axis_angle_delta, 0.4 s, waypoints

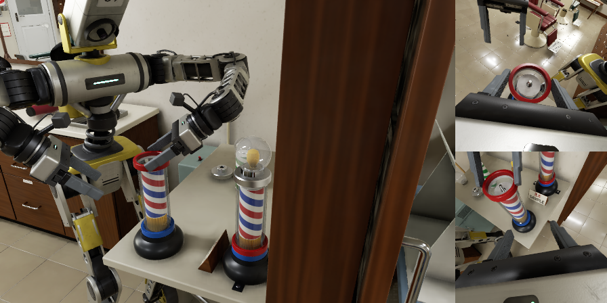R 446 -189 1036, 24 66 -71, 94 -34 1, 76. L 440 -48 1053, -46 -69 -55, -83 56 0, 82. Base. Camera 1098 -396 1399, -68 60 -42, 66 75 0

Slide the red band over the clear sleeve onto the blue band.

left position: 0.0 0.0 -10.0; gripper: 7.2
base: 0.0 0.0 0.0
